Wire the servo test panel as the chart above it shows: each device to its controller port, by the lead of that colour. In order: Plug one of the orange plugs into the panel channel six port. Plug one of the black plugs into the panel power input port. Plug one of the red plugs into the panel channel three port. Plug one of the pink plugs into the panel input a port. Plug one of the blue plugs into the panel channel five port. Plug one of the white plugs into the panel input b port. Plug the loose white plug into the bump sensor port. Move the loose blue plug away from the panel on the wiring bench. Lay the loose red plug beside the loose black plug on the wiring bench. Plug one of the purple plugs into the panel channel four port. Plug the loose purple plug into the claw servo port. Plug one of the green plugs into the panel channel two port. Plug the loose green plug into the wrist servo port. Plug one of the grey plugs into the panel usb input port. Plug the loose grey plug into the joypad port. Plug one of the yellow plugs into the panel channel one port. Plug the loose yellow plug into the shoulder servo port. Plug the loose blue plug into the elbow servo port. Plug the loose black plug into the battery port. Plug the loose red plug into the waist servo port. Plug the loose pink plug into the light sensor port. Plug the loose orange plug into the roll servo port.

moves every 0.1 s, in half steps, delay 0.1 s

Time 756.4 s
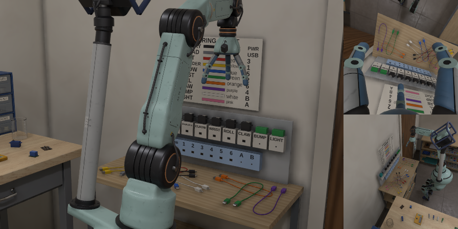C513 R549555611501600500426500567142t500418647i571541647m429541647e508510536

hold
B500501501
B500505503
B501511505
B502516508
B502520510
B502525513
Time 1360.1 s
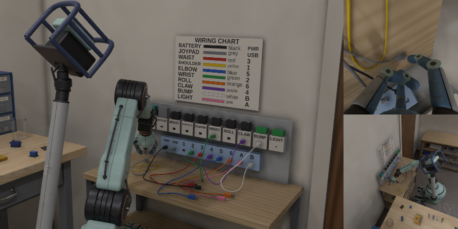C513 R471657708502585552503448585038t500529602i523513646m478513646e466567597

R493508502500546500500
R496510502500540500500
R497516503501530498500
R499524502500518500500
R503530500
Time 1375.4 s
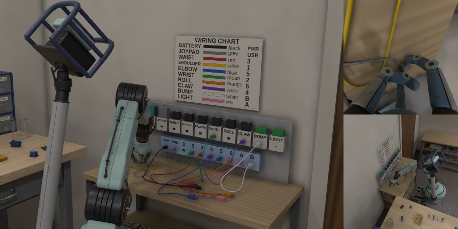C513 R465666708491588547484452586034t500528602i520511647m480511646e467571602

R500498503500528500500
R500498506503530500500
R499500510504522498500
R501502511504514498500
R501502508503508500500
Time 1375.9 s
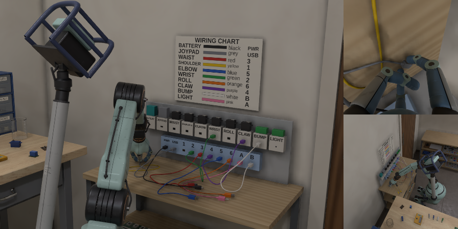C513 R465666710501587550502450587034t500529603i520511647m480511646e465571602

hold
hold
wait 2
Ri490494499m511494499
Ri483490491m517491491
Ri483490491m517491491
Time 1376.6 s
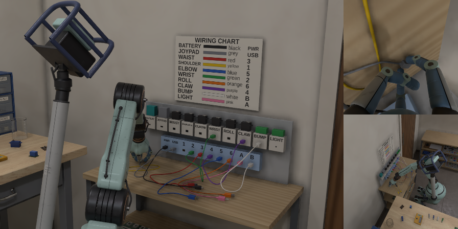C513 R465666711503586550504450586024t500529603i514508646m486507645e465571603

Ri483491490m517492490
Ri482495489m518495489
Ri480498489m520499489
hold
Rt500499499i481499490
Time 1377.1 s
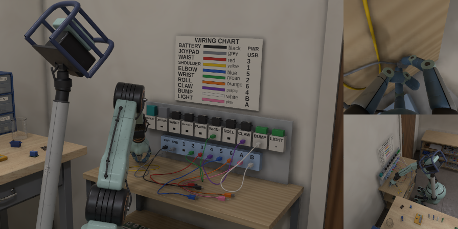C513 R465666711503586550504450586021t500529603i513503643m487502642e465571603

Rt500499498
hold
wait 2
R500492500
R500478500
R500460500
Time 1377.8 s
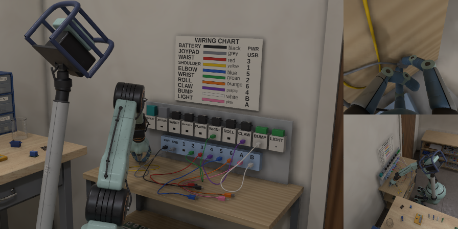C513 R465664711503586550504450586020t500528601i514503643m488503642e464571602

R500444500500502500500
R503428500502508501500
R506418502502512501500
R506414502500516500500
R506410502500520500500
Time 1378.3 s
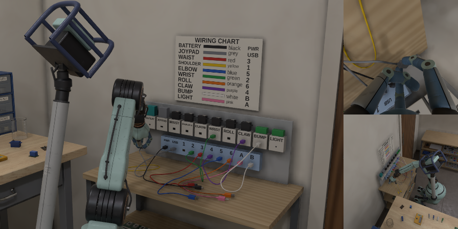C513 R466646711505586551510449585020t500528601i514503643m488503642e464567597

R506408502503520500500
R507408504503520500500
R507406504501520498500
R507408504501520498500
R509422505503520500500
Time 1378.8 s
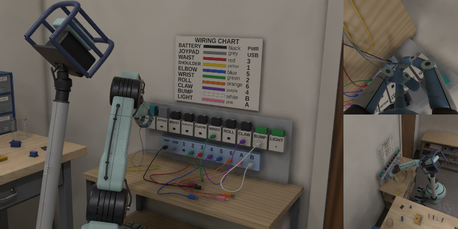C513 R469618712516585550528447580020t500528601i514503643m488503642e462565594

R510444504502518501500
R515486505500516500500
R516528506501514498500
R519552509501514498500
R520560507500512500500
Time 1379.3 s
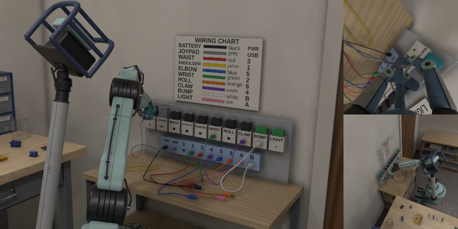C513 R473617713524584548539446575020t500528601i514503643m488503642e462567597

R518556513
R515542516500504500500
R511528512
R508514509
R503506505
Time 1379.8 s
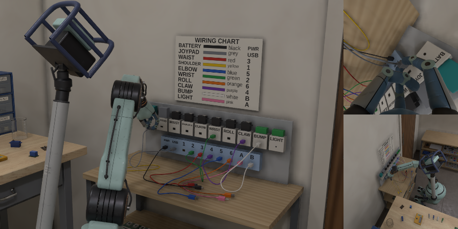C513 R477627717525585547543447573020t500528601i514503643m488503642e462570601

hold
hold
hold
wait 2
R508498499498502499500
R520496499497504500500
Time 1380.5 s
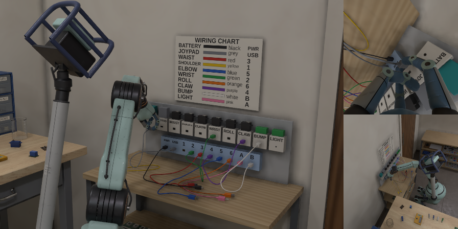C513 R477627717526585546543447573020t500528601i514503643m488503642e462570601

R527494499496504502500
R527494499496504502500
R526496501496506502500
R520498504
R513498509
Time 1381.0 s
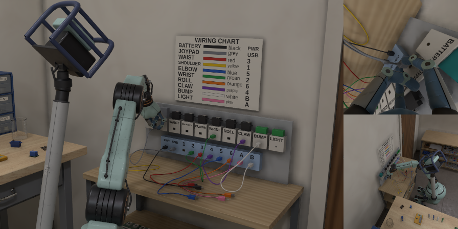C513 R484626717526587543547450573020t500528601i514503643m488503642e464571603

R511498512
R508500512
R506502511
hold
R503502505
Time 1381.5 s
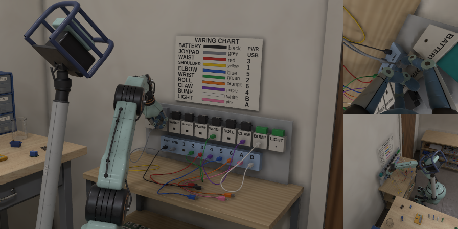C513 R486626719526587542547450573020t500528601i514501642m488501641e464574606

hold
hold
hold
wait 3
R504502501505498510500
R506502500511496515500
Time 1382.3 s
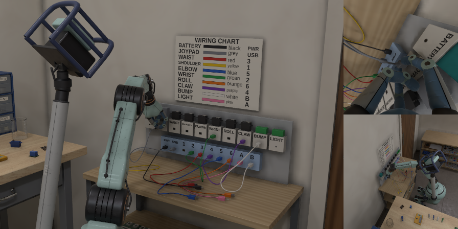C513 R486626719527587543547450573020t500528601i514501642m488500641e464574606

R503502503507502504500
R498504506501512490500
R496502507489508482500
R499500507482500482500
R505500504485492495500
